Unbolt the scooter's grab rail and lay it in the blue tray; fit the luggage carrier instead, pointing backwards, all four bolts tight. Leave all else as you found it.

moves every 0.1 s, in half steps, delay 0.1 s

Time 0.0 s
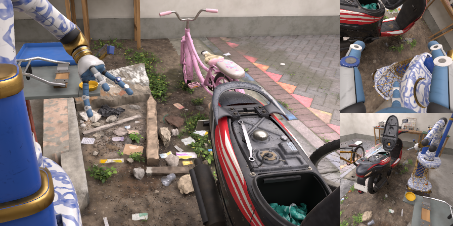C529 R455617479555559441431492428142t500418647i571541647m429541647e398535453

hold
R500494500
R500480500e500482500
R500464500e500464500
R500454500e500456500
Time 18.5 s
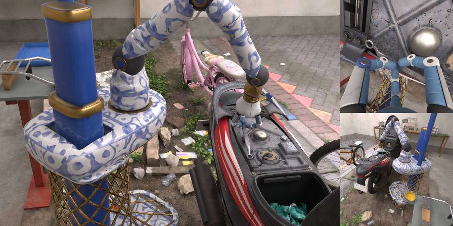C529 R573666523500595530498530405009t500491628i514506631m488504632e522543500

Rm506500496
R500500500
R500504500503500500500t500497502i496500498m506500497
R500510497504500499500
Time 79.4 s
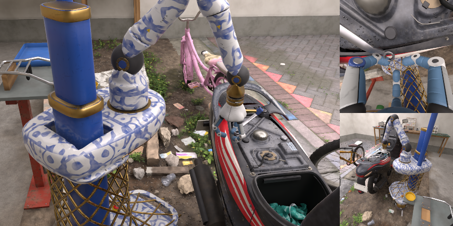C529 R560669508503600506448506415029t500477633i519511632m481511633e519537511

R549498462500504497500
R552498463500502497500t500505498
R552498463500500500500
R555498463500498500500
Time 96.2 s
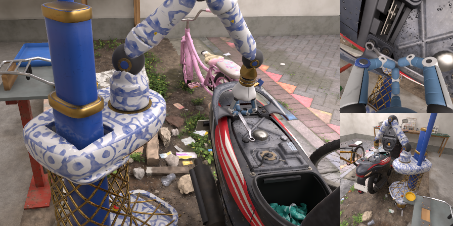C529 R572662540498599516515516402010t500489629i513505633m487505633e522539519

R500500500497500500500
R500500500
hold
hold
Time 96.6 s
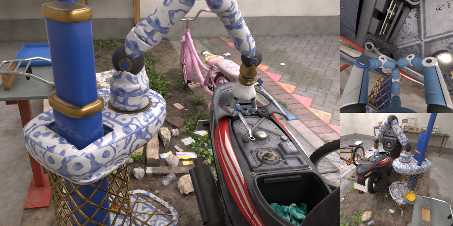C529 R572662540498599514515514402010t500489629i513505633m487505633e522539519

hold
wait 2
R501500502500496500500
R503500503500494500500
R503500503500496500500
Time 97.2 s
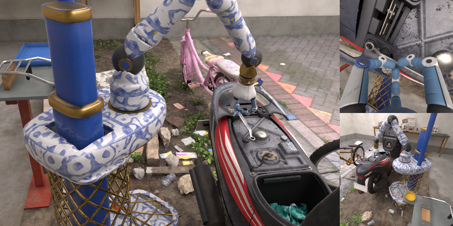C529 R572662541498599514517515403010t500489629i513505633m487505633e523539519

R500498503
R498498504
hold
R500500503
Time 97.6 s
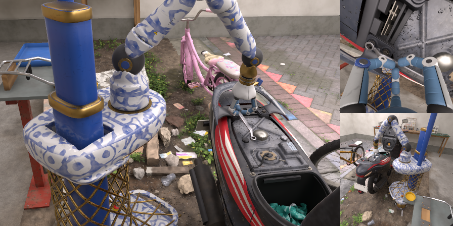C529 R572662541497599514518515403010t500489629i513505633m487505633e523539520

R500500503
R501500504499496498500
R504498505497494500500
R504498505494494500500
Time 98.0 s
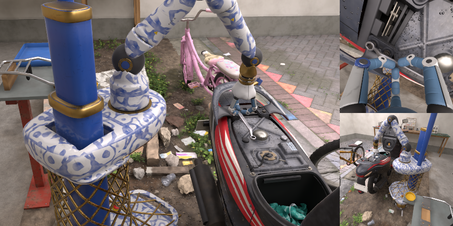C529 R573662542498599514520514403010t500489629i513505633m487505633e523539520

R503500503493494498500
R498500501492502497500
R493500498492510499500
R490500498492512499500
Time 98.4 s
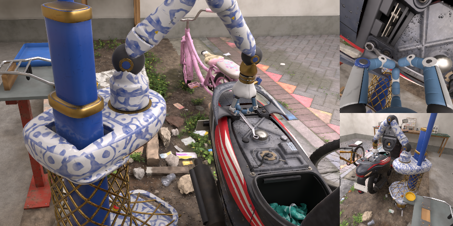C529 R573662542499600509520509403011t500488630i513505633m487506633e522539524

R493500498493512498500t500499501
R499500498496502498500
R504500499497492500500
R505500496501492502500
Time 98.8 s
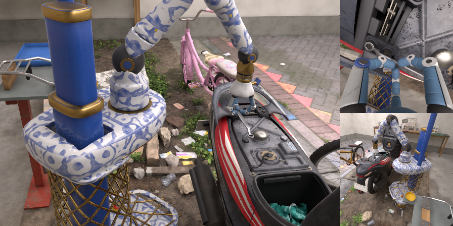C529 R572663542500600505516505401011t500488629i513505633m487505633e522538526

R502500496504498502500
R500500494
hold
hold
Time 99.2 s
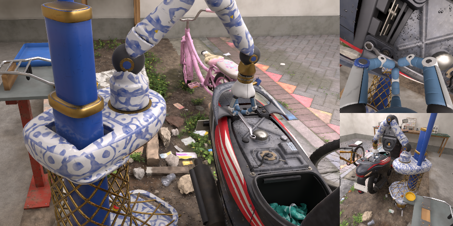C529 R572663542499600507518507402011t500488629i513505633m487505633e522539525

hold
hold
hold
R500498500
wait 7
R500500500
Rt500497502i498502498m502502498
Rt500493503i503504499m497504499
Rt500490503i506506499m494506499
Rt500490503i506506500m494505500
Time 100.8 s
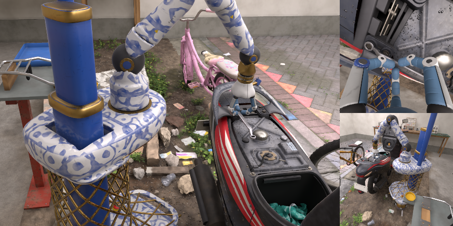C529 R572663542499600507518507402019t500482632i515508632m485508632e522539525

Rt500495501
Rt500499500i502501500m498501500
hold
R500498500
R500494497
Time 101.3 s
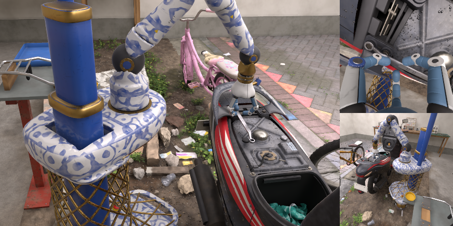C529 R572663542499600507518507402029t500478632i519511632m481511632e522539525

R500488494
R501480489503500500500
R501476480502498499500
R502478459500496500500
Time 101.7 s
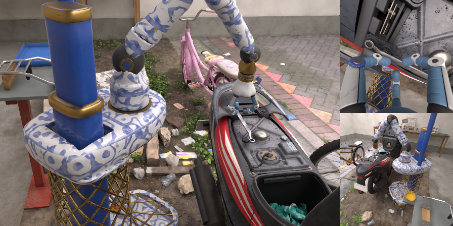C529 R573660540499600508518508402029t500478632i519511632m481511632e520537523

R505486435
R506494413500496500500
R507502398500494500500
R504508398500494500500
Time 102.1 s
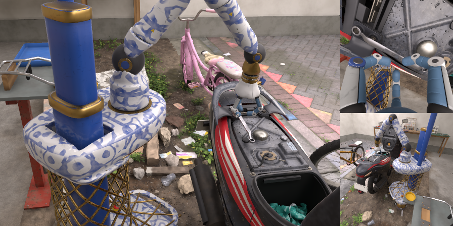C529 R573657524499600508522508403029t500478632i519511632m481511632e519536515

R504512410
R500522423497498500500
R497530439497498500500
R495534451
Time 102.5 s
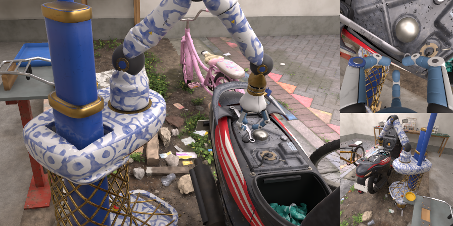C529 R574661506498600507524507403029t500478632i519511632m481511632e521540507

R494536460
R495538470e513522473
R499534480
R499526490
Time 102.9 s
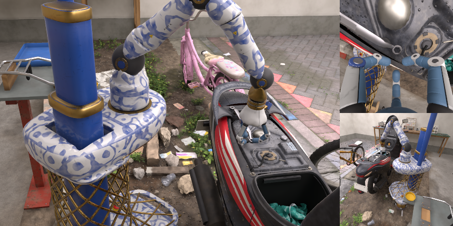C529 R573669498498600507524507403029t500478632i519511632m481511632e524544501

R502518496
R502510499
R503504500
hold
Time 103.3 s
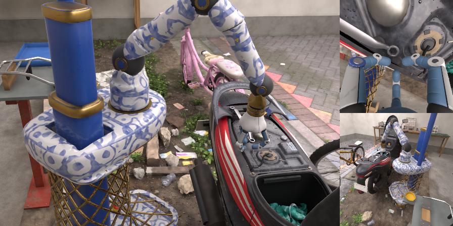C529 R573673497498600507524507403029t500478632i519511632m481511632e525546501

hold
R500500500
R506500500
R514500501
R517500501
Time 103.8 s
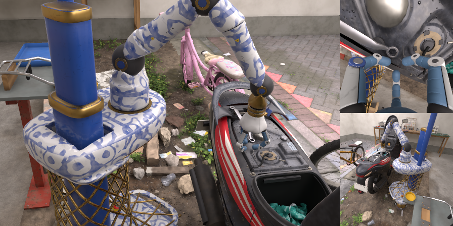C529 R575673497498600506524507403029t500478632i519511632m481511632e526547501

R515500503
R515498503
R517496501
R518494503
